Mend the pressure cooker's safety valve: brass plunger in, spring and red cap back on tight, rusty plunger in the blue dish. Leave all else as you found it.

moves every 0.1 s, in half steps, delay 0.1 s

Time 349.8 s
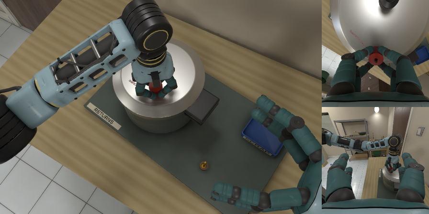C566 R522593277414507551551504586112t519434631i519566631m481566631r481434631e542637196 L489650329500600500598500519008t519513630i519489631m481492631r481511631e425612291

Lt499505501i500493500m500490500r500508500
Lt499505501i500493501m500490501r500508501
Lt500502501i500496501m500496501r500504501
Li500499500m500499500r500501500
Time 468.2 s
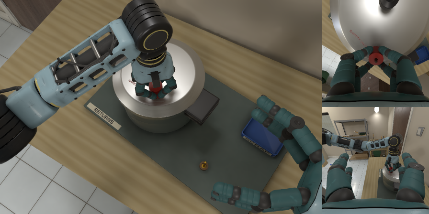C566 R522593277414507551551504586112t519434631i519566631m481566631r481434631e542637196 L489650329500600500598500519014t519516630i519486631m481491631r481511631e425612291

hold
Lm500498500r500502500
hold
Lt500497500
Lr500501499
hold
Lt500499499
Lt500502501i500505500m500504500r500496500
hold
Lm500504500
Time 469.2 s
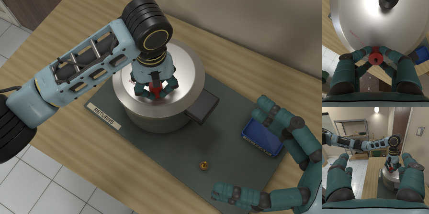C566 R522593277414507551551504586112t519434631i519566631m481566631r481434631e542637196 L489650329500600500598500519014t519517631i519487631m481490631r481512631e425612291

Li500499500m500499500r500495500
hold
Lr500494500
Lr500493500
Lt500496499i500508498m500507498r500493497
Lt500491497i500515494m500514494r500487493
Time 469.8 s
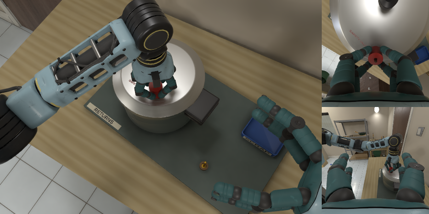C566 R522593277414507551551504586112t519434631i519566631m481566631r481434631e542637196 L489650329500600500598500519016t519517631i519485631m481489631r481509633e425612291

Lt500488495i500520491m500518491r500482489
Lt499494497i500513494m500510495r500487493
Lt499494498m500510496
Li500512495
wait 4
Lt500497499i500508497m500505497r500493496
Lt500501500i500500499m500496500r500502499
Lt500504501i500494500m500490501r500509500
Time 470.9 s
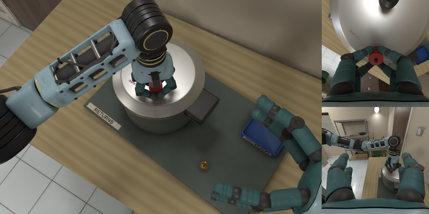C566 R522593277414507551551504586112t519434631i519566631m481566631r481434631e542637196 L489650329500600500598500519010t519514630i519488631m481492630r481509631e425612291

Lt499504501i500494500m500489501r500509500
Lt499504501i500494501m500491501r500509500
Li500497500m500496500r500506500
Lt500501500i500499500m500499500r500502500
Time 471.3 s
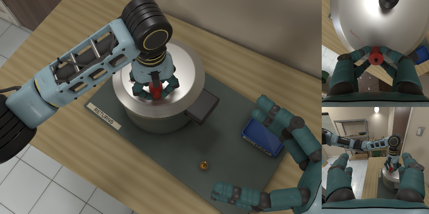C566 R522593277414507551551504586112t519434631i519566631m481566631r481434631e542637196 L489650329500600500598500519020t518518631i519482631m481482631r481519631e425612291

Lr500499500
Lt500499500
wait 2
Lt500495500i500504500m500505500r500496500
hold
Lt500495500i500504500m500505500r500496500
Lt500501500i500504500m500505500r500496500
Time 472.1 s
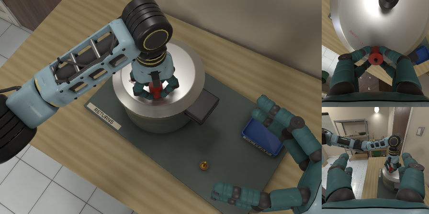C566 R522594277414507551551504586112t519434631i519566631m481566631r481434631e542637196 L489650329500600500598500519013t518514632i519485631m481486631r481515631e425612291

Li500504500m500505500r500496500
Li500499500m500505500r500495500
Li500499500m500505500r500495500
Lm500501500r500494500
Lr500494500
Lr500493499
Lt500494498i500507497m500509496r500493496
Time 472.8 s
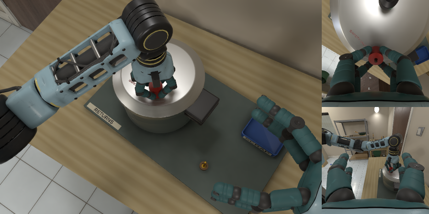C566 R522593277414507551551504586112t519434631i519566631m481566631r481434631e542637196 L489650329500600500598500519015t518516631i519485631m481490632r481509632e425612291

Lt500490496i500514494m500516493r500487493
Lt500487495i500519492m500520490r500482490
Lt500493497i500512495m500513494r500489494
Li500511496m500511495
Lr500489495
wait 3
Lt500495498i500508497m500508496r500491496
Lt500498500i500503499m500503499r500497499
Lt500501500i500499500m500499500r500501500
Lt500503500i500497500m500497500r500503500
Lt500504500i500496500m500496500r500504500
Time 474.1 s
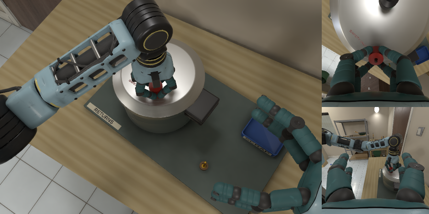C566 R522593277414507551551504586112t519434631i519566631m481566631r481434631e542637196 L489650329500600500598500519013t519515631i519486631m481491631r481510631e425612291

hold
Lt500502500
Lt500498500i500500499
Li500501500r500501500
hold
Lr500501499
hold
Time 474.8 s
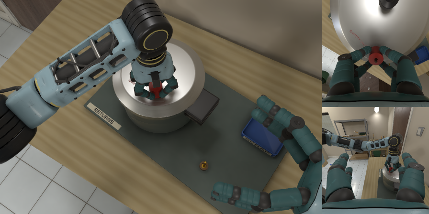C566 R522593277414507551551504586112t519434631i519566631m481566631r481434631e542637196 L489650329500600500598500519016t519516631i519484631m481488631r481514631e425612291

Lt499496500i500504500m500505500r500496500
hold
Lt500501500i500504500m500505500
Li500499500m500499500r500495500
Lt500501500r500494499
Lr500493499
Lt500498499i500504499m500505498r500495498
